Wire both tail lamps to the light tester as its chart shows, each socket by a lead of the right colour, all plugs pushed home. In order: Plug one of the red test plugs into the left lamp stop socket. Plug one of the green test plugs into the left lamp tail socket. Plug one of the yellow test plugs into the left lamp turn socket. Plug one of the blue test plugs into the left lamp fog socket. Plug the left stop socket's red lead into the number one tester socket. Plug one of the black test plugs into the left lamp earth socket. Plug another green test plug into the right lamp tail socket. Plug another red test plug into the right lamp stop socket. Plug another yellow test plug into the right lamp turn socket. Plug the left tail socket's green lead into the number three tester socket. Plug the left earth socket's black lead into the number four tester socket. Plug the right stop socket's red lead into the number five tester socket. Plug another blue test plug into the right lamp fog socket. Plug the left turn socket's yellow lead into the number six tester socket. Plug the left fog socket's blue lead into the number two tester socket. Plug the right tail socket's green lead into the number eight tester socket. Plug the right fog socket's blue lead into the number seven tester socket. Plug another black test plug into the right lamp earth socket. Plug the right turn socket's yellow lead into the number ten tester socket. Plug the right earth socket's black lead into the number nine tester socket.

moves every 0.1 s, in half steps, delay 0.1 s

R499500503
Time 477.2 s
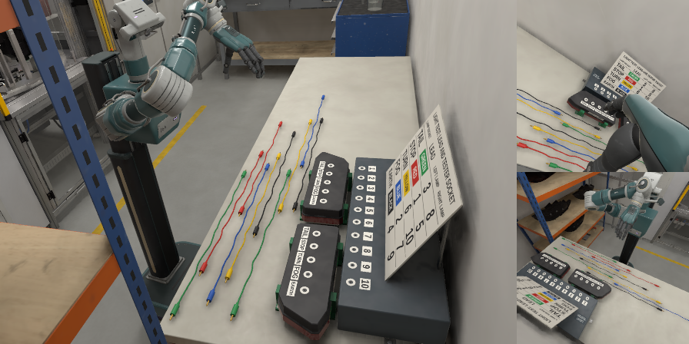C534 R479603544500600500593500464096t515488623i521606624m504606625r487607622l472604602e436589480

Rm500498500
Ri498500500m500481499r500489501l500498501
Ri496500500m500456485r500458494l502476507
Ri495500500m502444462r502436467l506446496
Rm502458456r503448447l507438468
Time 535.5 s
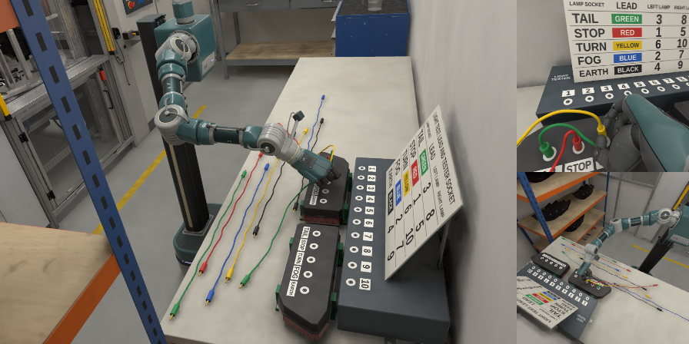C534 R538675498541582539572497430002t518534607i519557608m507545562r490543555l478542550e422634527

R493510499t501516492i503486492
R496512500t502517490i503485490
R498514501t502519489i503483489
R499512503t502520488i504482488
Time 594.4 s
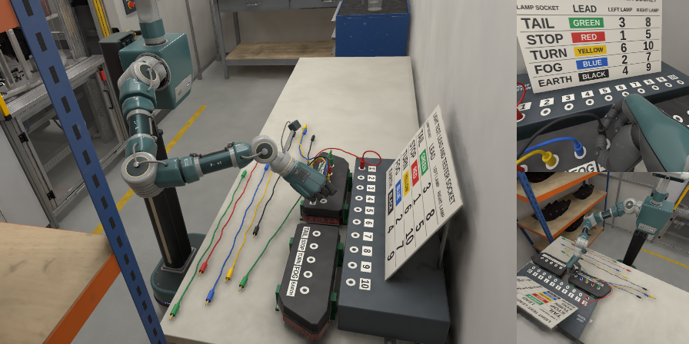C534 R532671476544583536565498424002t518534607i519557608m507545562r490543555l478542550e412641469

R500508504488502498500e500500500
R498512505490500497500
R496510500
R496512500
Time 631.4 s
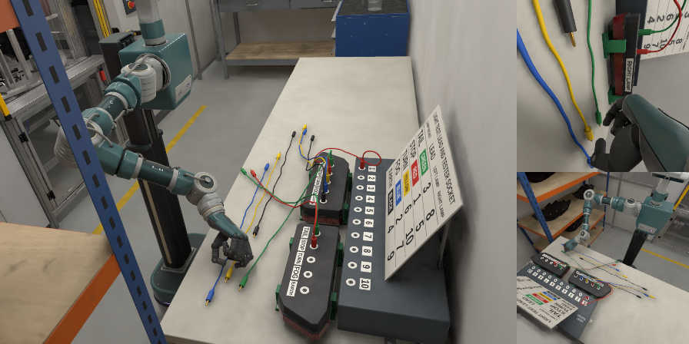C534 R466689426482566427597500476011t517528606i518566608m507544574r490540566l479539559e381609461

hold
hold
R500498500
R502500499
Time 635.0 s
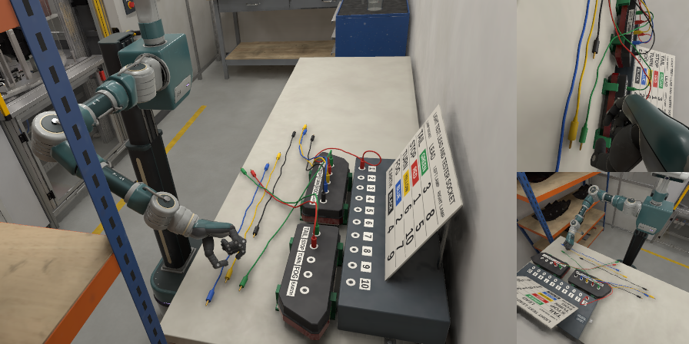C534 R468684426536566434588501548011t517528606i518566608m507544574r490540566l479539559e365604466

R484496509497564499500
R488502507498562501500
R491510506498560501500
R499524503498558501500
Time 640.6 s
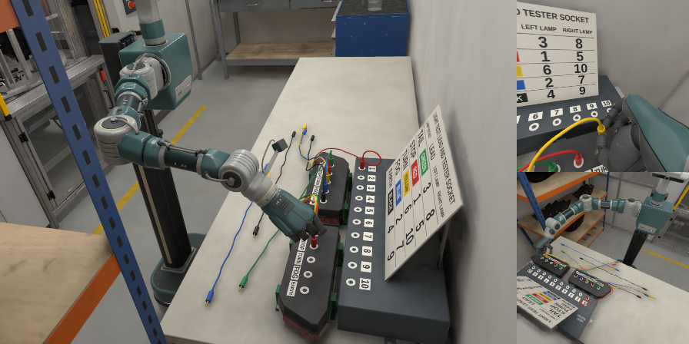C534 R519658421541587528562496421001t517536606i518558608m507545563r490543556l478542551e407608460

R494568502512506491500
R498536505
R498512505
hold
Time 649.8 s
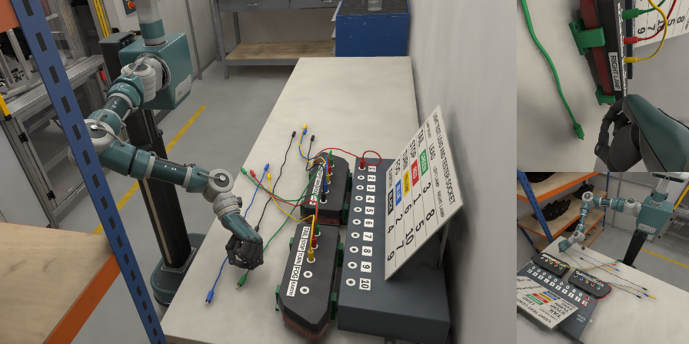C534 R475681420476572435593497462000t518541603i521552604m506544563r490541557l478541551e389610460

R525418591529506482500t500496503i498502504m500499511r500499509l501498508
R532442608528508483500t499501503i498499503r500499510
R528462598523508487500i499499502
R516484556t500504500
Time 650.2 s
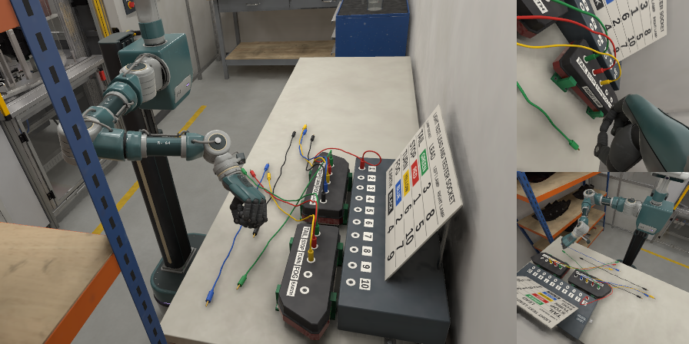C534 R481665442484587454590493456000t517540607i519552608m507543573r490540566l479539559e386607461

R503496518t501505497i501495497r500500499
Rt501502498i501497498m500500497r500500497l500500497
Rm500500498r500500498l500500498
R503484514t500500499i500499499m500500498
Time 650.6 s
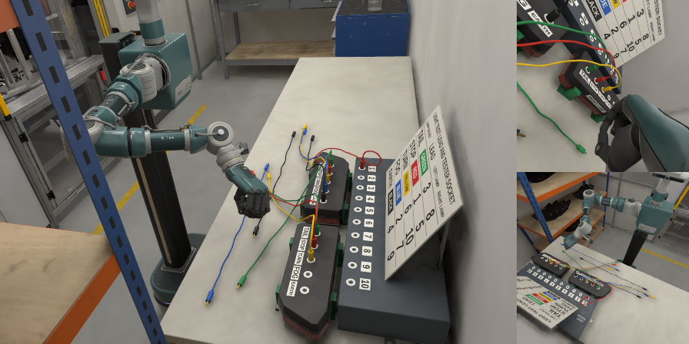C534 R482665444484588455590494456000t517541606i519552608m507543572r490540564l479539558e386607461

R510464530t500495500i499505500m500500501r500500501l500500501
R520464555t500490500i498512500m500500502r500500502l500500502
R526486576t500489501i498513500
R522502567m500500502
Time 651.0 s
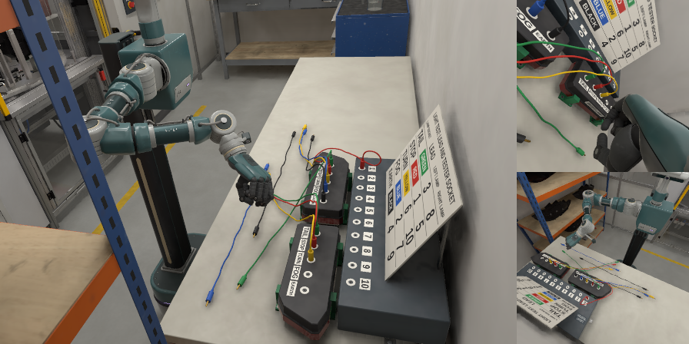C534 R485659452485588455589493456002t517534606i518559607m507543573r490540565l478539559e389607460

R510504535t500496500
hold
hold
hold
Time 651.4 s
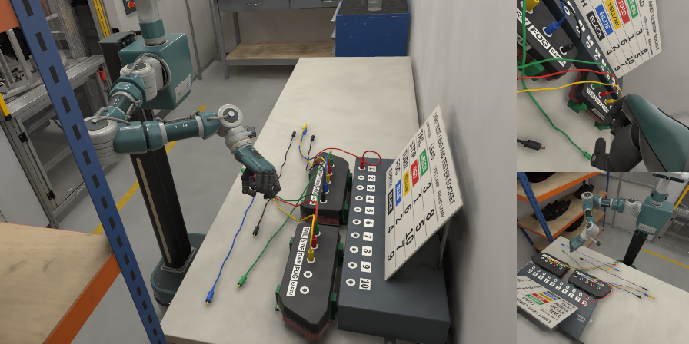C534 R487660458484588455589494456011t517528606i517566607m507543574r490540566l478539559e395608460

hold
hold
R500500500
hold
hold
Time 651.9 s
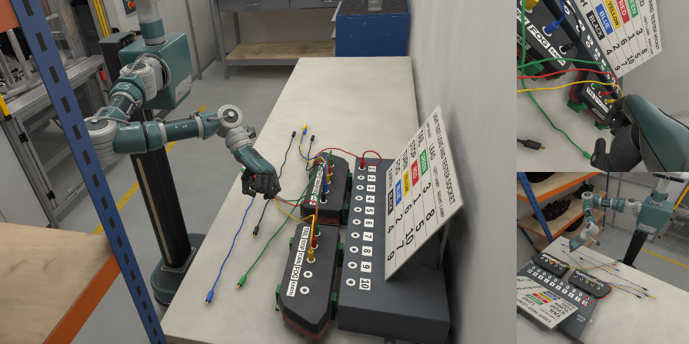C534 R487660458484588455589494456011t517528606i517566607m507543574r490540566l478539559e395608460

R497500497498500501500
R485504463491500506500
R472514425485498510500
R465532406481498512500
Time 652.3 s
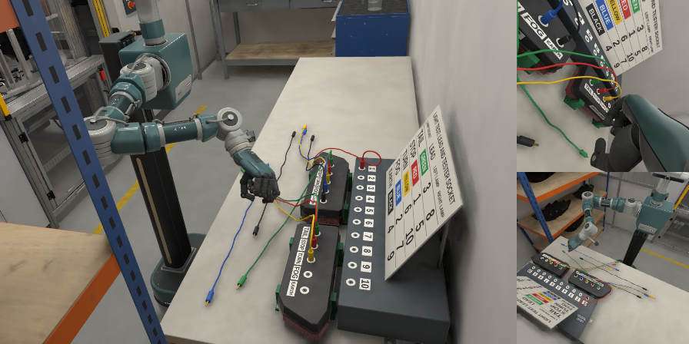C534 R485661452482586452590494456011t517528606i517566607m507543574r490540566l478539559e394608460

R462546405481498512500
R466554410481498512500
R468558414479498513500
R470562426479498513500
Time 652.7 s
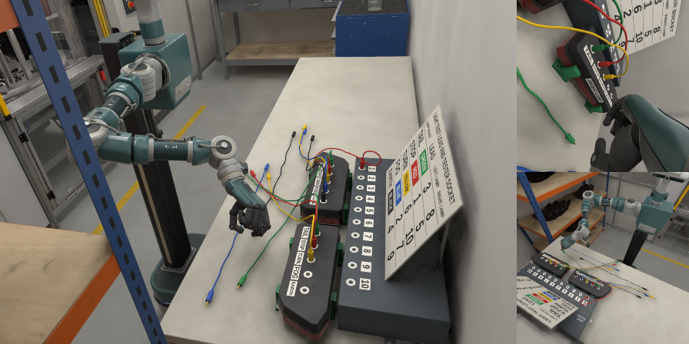C534 R477673429474575439591498458011t517528606i517566607m507543574r490540566l478539559e388609460

R476568441483500511500
R487570467488500507500
R494566491491498504500e532514498
R500540504
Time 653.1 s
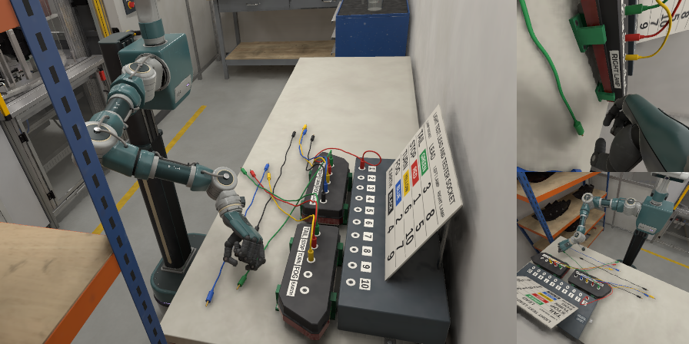C534 R473686420470567433591500458011t517528606i517566607m507543574r490540566l478539559e391612460

R500510504
hold
hold
hold
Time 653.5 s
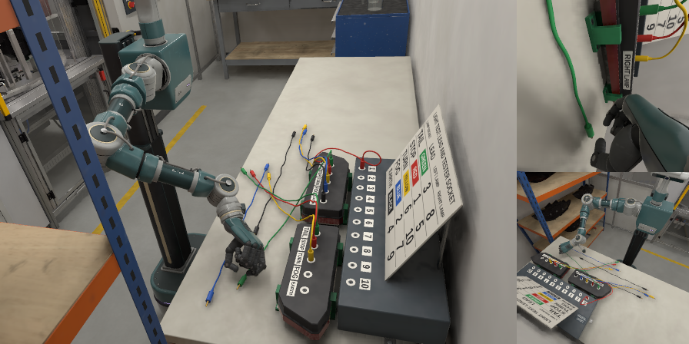C534 R473689420470566431591499459011t517528606i517566607m507543574r490540566l478539559e394613460

hold
R499516496500504500500t500501500i500499500
R496532491500506500500t500504499i500496499m500500499r500500499l501500499
R496536491t500501500i500499500m499500500r500500501l501500500
R496528495t501504499i501496499m500500498r500500499l500500499
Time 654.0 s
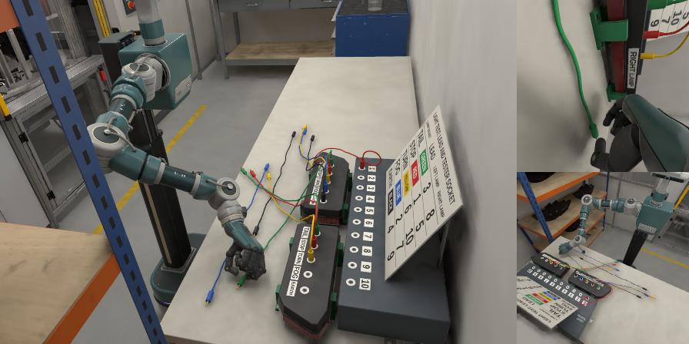C534 R473693419468566432590499457008t517530606i518564607m507543574r490540565l479539559e396614460

R496514500t500499501i500501501m500500501r500500501l500500501
hold
hold
hold
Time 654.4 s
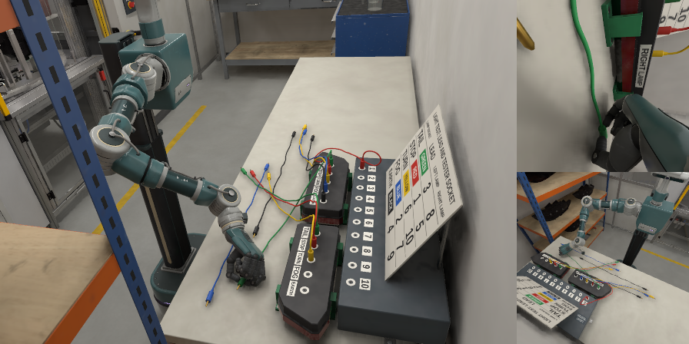C534 R473696418468566432590499457007t517531606i518563607m506543574r490540566l479539560e397615460

Rt500503501i500496501
hold
Rt501504501
R497506503t501503500i501495500
Ri501495500
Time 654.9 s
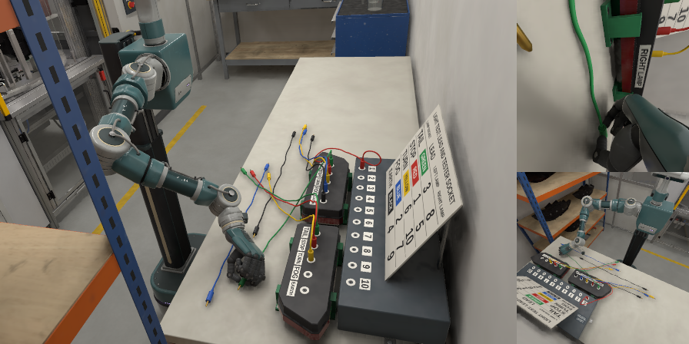C534 R473696418468566432590499457003t517534607i518561608m507543574r490540566l479539560e397615460

Rt501501500i501495500
Rt501504497i501494497m500500499r500500499l500500499
Rt502511493i502489493m500500497r500500497l500500497
Rt503516489i504484489l501500497
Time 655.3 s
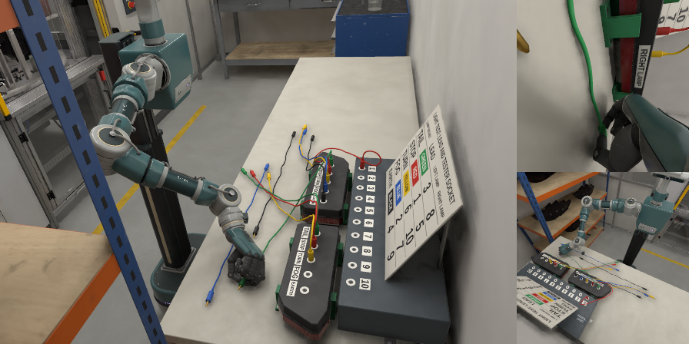C534 R473695418468566432590498457001t517535606i518559608m507543574r490540566l479539560e397615460

R495506504t502516491i503484490m500500497r500500497
Rt503517490i504483490m500500497r500500497l501501498
Rm500500497l500500498
Rm500500497r500500497l500500498
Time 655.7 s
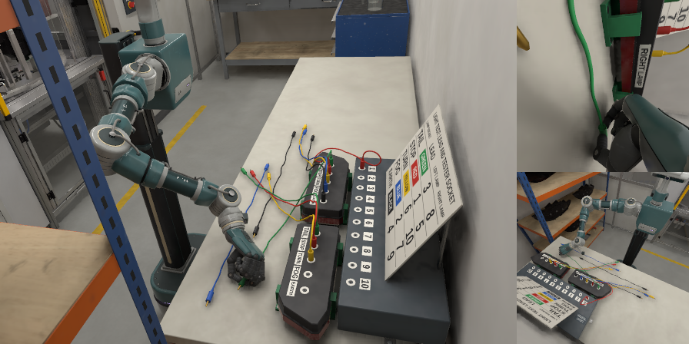C534 R473696418468566432590499457001t517535606i519559607m507543570r490540562l479540556e397615460

Rm500500497r500500497l500500498
hold
Rm500500497r500501497l500501498
R495500504
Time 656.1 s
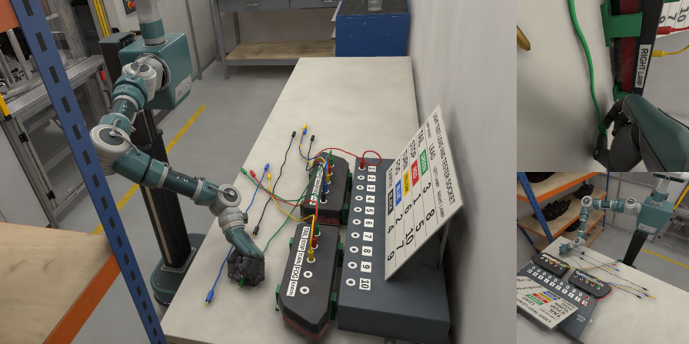C534 R473696418468566432590499457001t517535606i518559607m507543567r490540559l479540553e397615460

R495488504
R497474503t502517490m500501498r500501499l500501498
R499458503t501515491i503485491r500501499
R497464503t500511494i502489494m500501498r500501498
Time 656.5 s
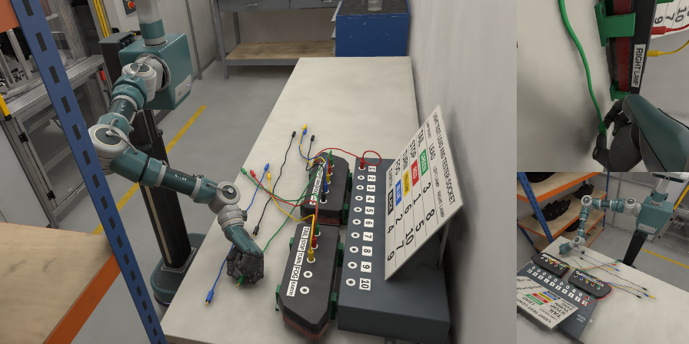C534 R473693418468566432590499457001t518535606i518558608m507544564r490541557l478541551e396614460

R498480505t500507496i502492496m500501498r500501499l500501499
Rm500501499
R501498502r499501500
hold
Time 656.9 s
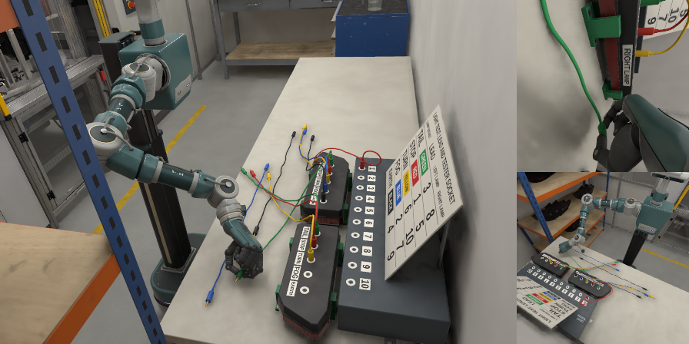C534 R473689418468566432590499457002t518535606i519558608m507545562r490543556l478542550e394613460

R501470508505502496500
R504420522515504490500
R510392546523506482500t501508496i501491495l501499501
R520402576527506481500
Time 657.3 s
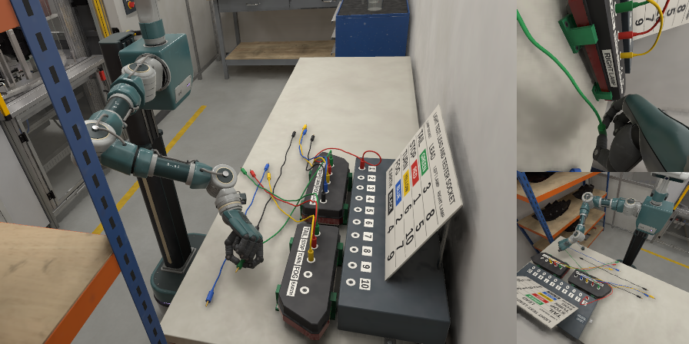C534 R474676423472575440589497454002t518535606i519558608m507545562r489543556l478542550e388609460

R529426600527506481500t501510495i501490494
R537448614528506483500t501512494i501488493
R537462621526506483500t501514493i502486492
R537468621526506483500t502516491i504485490
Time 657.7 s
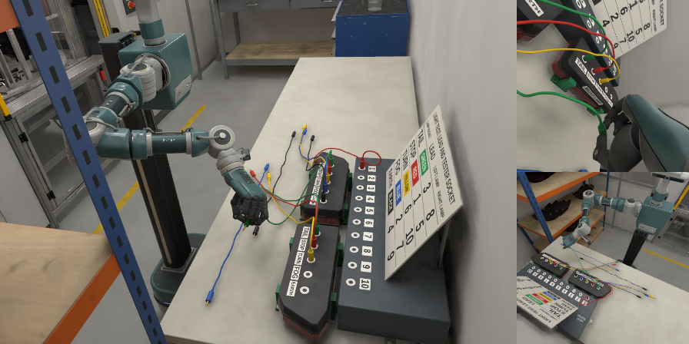C534 R481665443480587455587494451002t518535606i518558608m507545562r489543556l478542551e387608460

R541468619525506481500t502517490i504483489e541494495
R546466615527506481500
R558464608529506480500t502515491i504485490
R572464599529506482500t501511494i502489493r500501499l500501499
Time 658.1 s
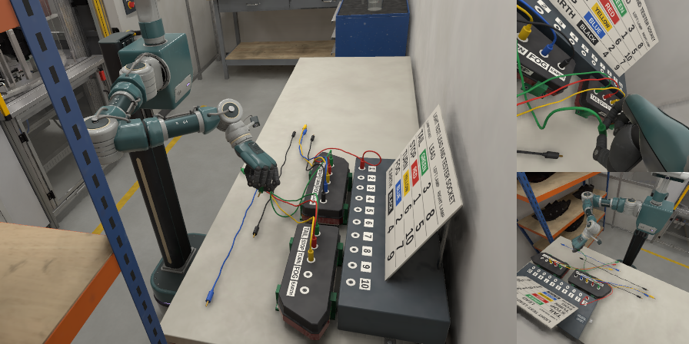C534 R490658468491596473584492446002t517535606i518558608m507545562r489543556l478542551e396607460

R587462584530506479500t501507496i502492495
R599462566530506479500
R608464545530506477500t501509495i502491494e574498514
R615466525528506478500t500508496i501492495e571498517
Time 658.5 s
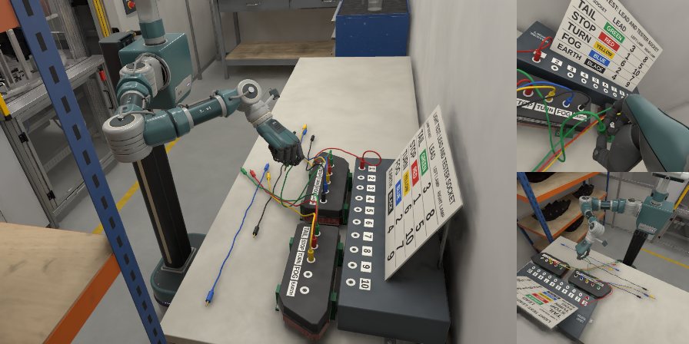C534 R511651485505600495580493441002t518535606i519558608m507545562r490544555l478543550e412608461

R620468508527506481500t500509496i501491495l500499501e570498519
R623470496527506481500t500511494i502489493
R625470489526506479500t501513493i503487492
R624472487524506480500t502515492i503486491
